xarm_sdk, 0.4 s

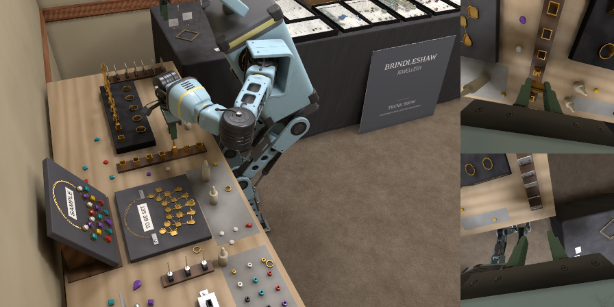R 350 -310 279, 1 1 -100, 15 -99 -1, 40. L 393 294 112, -1 0 -100, 16 -99 0, 24. Base. Camera 439 1396 1033, -17 -71 -68, -98 21 2
right.set_servo_cartesian([350.4, -310.2, 278.6, -179.5, -0.6, 8.6])
right.set_gripper_position(306)
left.set_servo_cartesian([393.1, 293.9, 112.0, -179.8, 0.3, 8.9])
left.set_gripper_position(183)
base.move(0.0, 0.0, 0.0)

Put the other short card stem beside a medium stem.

left.set_servo_cartesian([395.8, 292.3, 137.0, -179.8, 0.3, 9.0])
left.set_gripper_position(2)
base.move(-0.1, 0.2, 0.0)
